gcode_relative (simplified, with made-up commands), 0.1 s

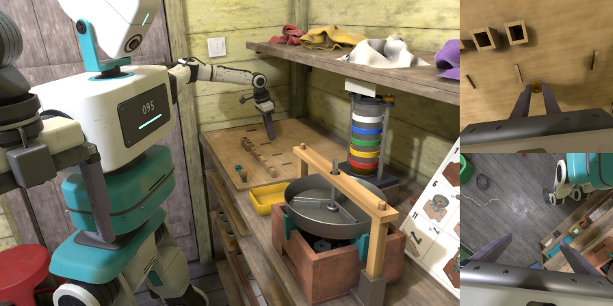R 240 -400 1137, 0 0 -100, 34 94 0, 128. L 275 747 873, 18 11 -98, -52 85 0, 29. Base. Camera 557 -632 1403, -30 87 -40, 95 30 -7

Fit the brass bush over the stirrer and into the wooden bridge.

T2 G91 G1 X0.0 Y0.0 Z3.7 A0.0 B0.0 C0.0 S19.6
